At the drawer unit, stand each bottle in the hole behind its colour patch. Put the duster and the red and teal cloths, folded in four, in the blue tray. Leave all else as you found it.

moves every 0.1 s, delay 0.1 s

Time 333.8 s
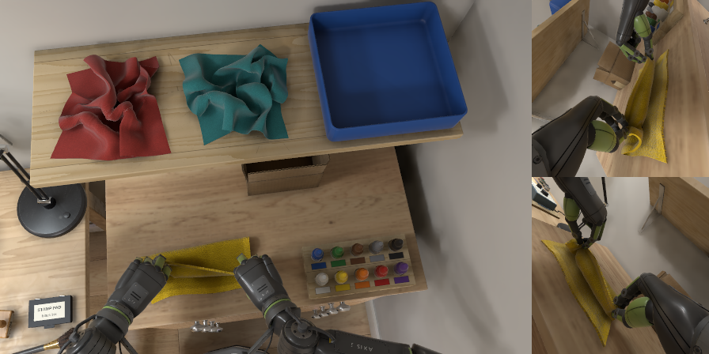C571 R490752284487591539444461573000t515538625i526549625m507551626r490543556l478542551e584714229 L442750283493586550431532435000t519455622i524441626m504448624r489457556l478458551e370723196

hold
Rt503533484i493484492 Lt500479490
Rt502522490i496493497m498492494r499499502l500499501 Lt499489495i498509496m501502497r500501502l500501501
Rt500499498i500508500m499510499r500498506l501499503 Lt497509501i500496499m502489501r500501504l501502505
Rt500484499i499521500m500520500l501498507 Lt496523503i500487500m502480502r501503507l501502508
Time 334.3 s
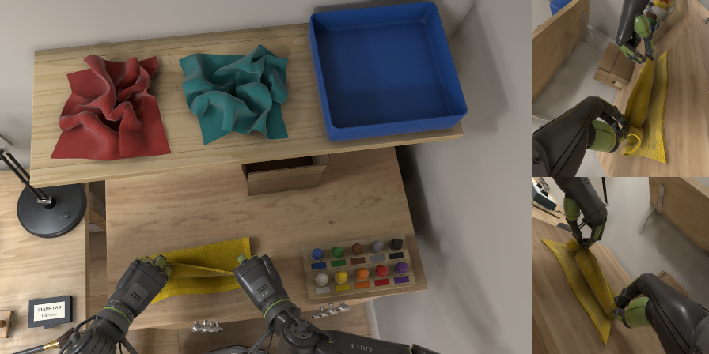C571 R490752284487591539444461573000t515539625i525551626m506552626r490542556l478542551e584714229 L442750283493586550431532435000t519455622i524441626m504448624r490457556l478458551e370724195

Rt500479500i500521499m501517499l500499504 Lt496526503i500486500m501481502r500502507
Rt500483500i499516499m500513499r500500502 Lt499517501i500490500r500501505
Rt500493500i499506500m500505500r500500502l500500502 Lt500506500i500497500l500500502
Rt500499500i499501500 Lr500500502
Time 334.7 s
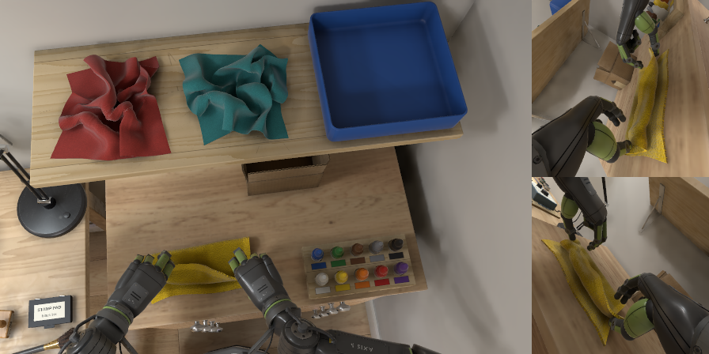C571 R490752284487591539444461573035t515521624i524572625m506571625r490541562l478540556e584714229 L442750283493586550431532435037t515479625i524427625m506427625r490460564l479461559e370724195

Rr500500502 Lm500501500r500500501
Rr500500502l500500501 Lm500501500
hold
Rr500500501
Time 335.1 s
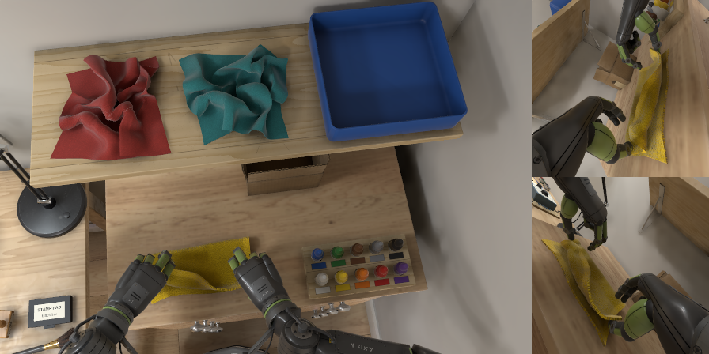C571 R490752284487591539444461573038t515520624i524573625m506574626r490541565l478540559e584714229 L442750283493586550431532435038t515480624i524426625m506427625r490460566l479461560e370724195

Rl501499501 L500499498
R501496497e502496503 L500498496
R502493495 L499497493
R504489494 L499495489
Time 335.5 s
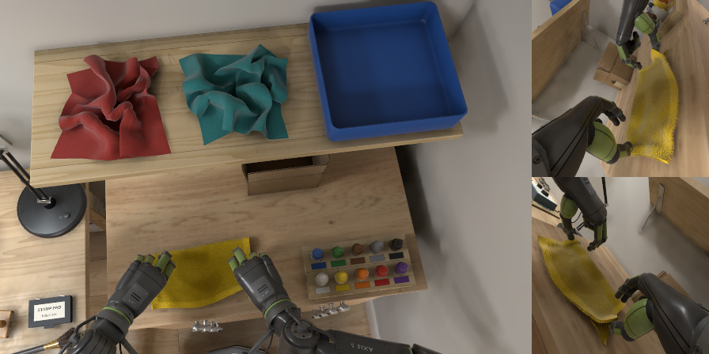C571 R490751284487591539444461573038t515520624i524573625m506574626r490541566l479539560e585713229 L442750282493586550431532435038t515480624i524426625m506427625r490460566l479461560e370724195

R505486494 L499493486
R506482494 L499490483
R506480496 L498487481
R504483499497498499500 L495485481e488490493
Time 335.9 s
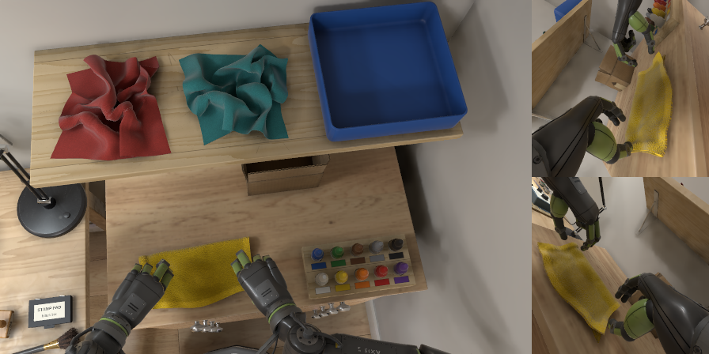C571 R492746282487591539444461573038t515520624i524573625m506574626r490541566l479539560e587710229 L442747277493586550431533435038t515480624i524427625m506427625r490460566l479461560e368723192

R502487501494495498500 L494484482e487488494
R501491503493494497500 L494485486498502501500e488488498
R501493503493494497500 L495487490496503501500
R501494503493494497500 L496490495495504501500
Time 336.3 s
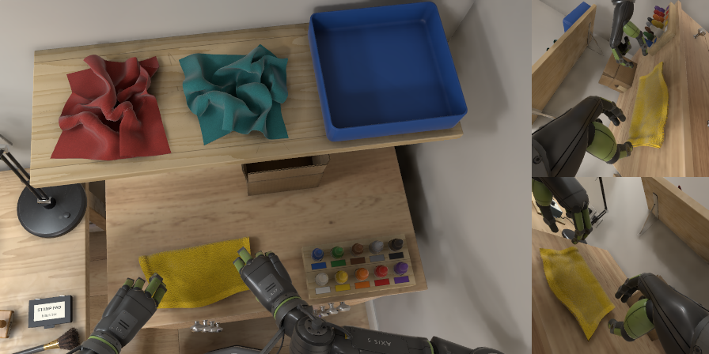C571 R493740282488594532439467572038t515520624i524573625m506574626r490541566l479539560e590703233 L440741270493587549431531435038t515480624i524427625m506427625r490460566l479461560e363719189

R501493503493494497500 L496491498494505501500
R501494504492494497500 L497492499493505501500
R501494503492494497500 L497493499493505501500
R501494503493494497500 L497493498493505501500
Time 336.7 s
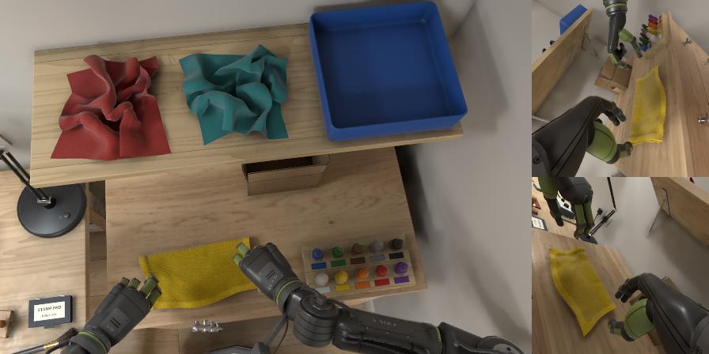C571 R494738284490597520432478570038t515520624i524573625m506574626r490541566l479539560e590698237 L438738268495591542426525437038t515480625i524427625m506427625r490460566l479461560e359713193

R500494502494495498500 L497493498494504501500
R500495502495496498500 L497494499495504501500
R500495501496497499500 L498495499496503501500
R500496501497498499500 L499496499497502501500
